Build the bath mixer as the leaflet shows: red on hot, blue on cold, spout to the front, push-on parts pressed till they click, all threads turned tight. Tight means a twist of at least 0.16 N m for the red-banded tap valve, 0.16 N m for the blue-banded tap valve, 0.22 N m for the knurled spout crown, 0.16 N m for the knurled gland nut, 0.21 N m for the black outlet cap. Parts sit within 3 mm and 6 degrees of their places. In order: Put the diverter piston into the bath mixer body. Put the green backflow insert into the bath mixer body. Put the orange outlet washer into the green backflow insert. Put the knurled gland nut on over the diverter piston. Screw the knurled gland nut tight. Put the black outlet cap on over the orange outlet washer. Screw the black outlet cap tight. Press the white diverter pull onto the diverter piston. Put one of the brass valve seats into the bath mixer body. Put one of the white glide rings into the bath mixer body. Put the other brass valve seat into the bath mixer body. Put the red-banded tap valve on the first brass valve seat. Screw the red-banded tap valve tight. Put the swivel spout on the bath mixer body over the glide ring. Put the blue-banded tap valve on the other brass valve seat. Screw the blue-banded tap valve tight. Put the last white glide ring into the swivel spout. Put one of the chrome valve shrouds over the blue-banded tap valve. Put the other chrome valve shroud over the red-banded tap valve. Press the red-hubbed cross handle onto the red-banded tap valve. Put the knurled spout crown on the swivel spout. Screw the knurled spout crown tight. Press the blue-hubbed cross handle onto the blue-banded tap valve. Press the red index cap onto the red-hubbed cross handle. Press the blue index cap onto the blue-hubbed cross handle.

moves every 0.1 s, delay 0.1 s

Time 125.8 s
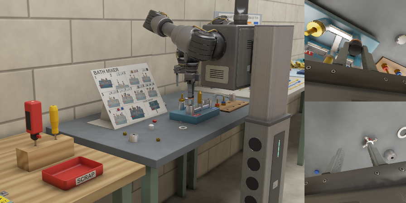C512 R552589798500600500599500490056e608494788 L555588712500600499551501586030e506489690

L500499500500550500500
L500499500500552500500
L500499500500552499500e506492500
L500499500500552499500
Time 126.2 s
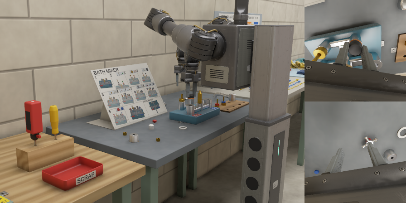C512 R552589798500600500599500490056e608494788 L555588712500600499593501537030e508487690

L500499500500553499500
L500499500500553499500
L500499500500552499500
L500499500500552499500e505491499
